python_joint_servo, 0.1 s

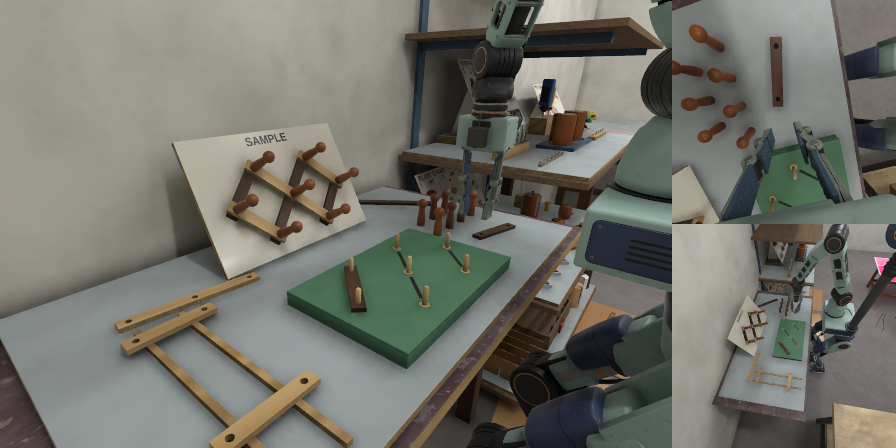R joints -24 19 -39 141 28 26 52, 323 -61 818, 0 0 -100, -100 1 0, 36. Torso joints 291. Base. Camera 25 705 1073, 63 -69 -36, -74 -67 0
arm.servo_j([-0.420, 0.332, -0.676, 2.464, 0.483, 0.460, 0.910])
arm.gripper.move(0.036)
torso.move(0.291)
base.move(0.000, 0.000, 0.000)

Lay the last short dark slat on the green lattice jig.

arm.servo_j([-0.250, 0.372, -0.681, 2.442, 0.535, 0.456, 0.815])
